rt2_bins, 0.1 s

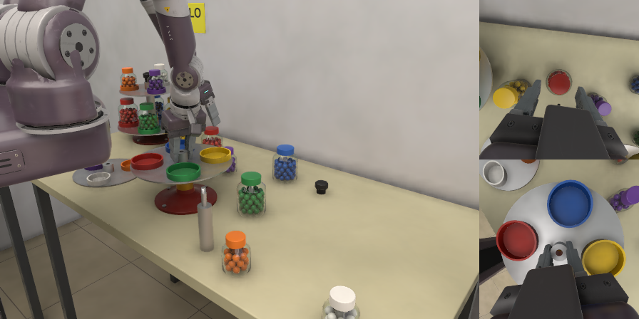R 357 42 128, 2 32 -95, 100 -3 1, 29. L 560 262 131, 35 5 -93, 15 -99 0, 70. Base. Camera -46 -817 493, 52 77 -38, 83 -56 -2

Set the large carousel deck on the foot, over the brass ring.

0 128 127 126 128 128 123 202 128 128 128 128 128 128 66 128 128 128
